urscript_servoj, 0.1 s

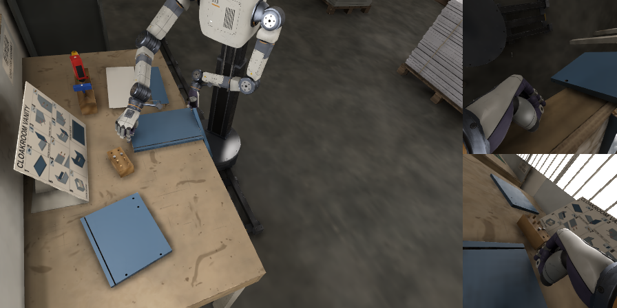R joints 44 17 -54 60 5 -32 46, 747 -106 883, 36 6 -93, 91 16 37, 0, tips 21 44 80, 18 47 124, 6 44 75, -10 41 66, -23 39 60. L joints 11 1 -94 78 -34 -88 -104, 316 -68 756, 97 -16 -18, 10 -40 91, 0, tips 21 -44 80, 18 -48 125, 6 -44 75, -10 -40 66, -22 -39 60. Torso joints 810. Base. Camera 1385 538 1888, -63 -16 -76, -43 89 16
servoj([0.7732, 0.2889, -0.9448, 1.0476, 0.0918, -0.5538, 0.7994]) # right
rq_move(255) # right
set_thumb([0.021, 0.044, 0.080]) # right
set_index([0.018, 0.047, 0.124]) # right
set_middle([0.006, 0.044, 0.075]) # right
set_ring([-0.010, 0.041, 0.066]) # right
set_little([-0.023, 0.039, 0.060]) # right
servoj([0.2006, 0.0239, -1.6398, 1.3614, -0.5860, -1.5318, -1.8123]) # left
rq_move(255) # left
set_thumb([0.021, -0.044, 0.080]) # left
set_index([0.018, -0.048, 0.125]) # left
set_middle([0.006, -0.044, 0.075]) # left
set_ring([-0.010, -0.040, 0.066]) # left
set_little([-0.022, -0.039, 0.060]) # left
set_torso([0.810])
set_base([0.000, 0.000, 0.0000])

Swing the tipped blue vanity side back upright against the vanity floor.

servoj([0.7621, 0.2667, -0.9363, 0.9940, 0.0609, -0.5084, 0.8102]) # right
set_thumb([0.022, 0.045, 0.081]) # right
set_middle([0.006, 0.043, 0.075]) # right
set_ring([-0.010, 0.040, 0.067]) # right
servoj([0.2004, 0.0236, -1.6400, 1.3599, -0.5860, -1.5307, -1.8117]) # left
set_middle([0.006, -0.043, 0.075]) # left
set_little([-0.022, -0.039, 0.059]) # left
set_base([0.000, 0.000, -0.0001])
